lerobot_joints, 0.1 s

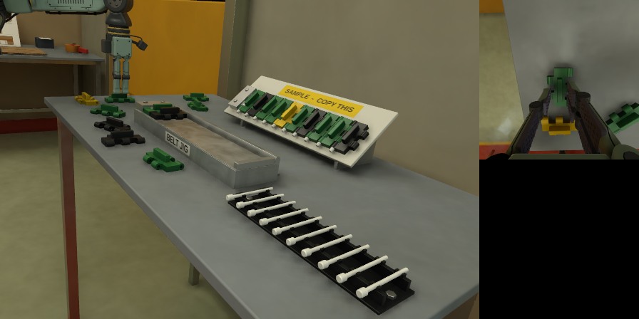R joints -82 104 76 119 71 95 -36, 606 143 47, 0 0 -100, -4 -100 0, 28. Torso joints 587. Base. Camera 190 -1006 269, 59 73 -34, 80 -59 11
{"j1.pos": -82.4, "j2.pos": 103.7, "j3.pos": 76.1, "j4.pos": 118.6, "j5.pos": 71.4, "j6.pos": 95.1, "j7.pos": -36.4, "grip.pos": 23, "t1.pos": 587.1, "forward.pos": 0.0, "left.pos": 0.0, "turn_left.pos": 0.0}

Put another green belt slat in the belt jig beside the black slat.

{"j1.pos": -82.4, "j2.pos": 103.0, "j3.pos": 77.2, "j4.pos": 119.3, "j5.pos": 72.4, "j6.pos": 94.4, "j7.pos": -36.7, "grip.pos": 17, "t1.pos": 587.1, "forward.pos": 0.0, "left.pos": -0.1, "turn_left.pos": 0.0}
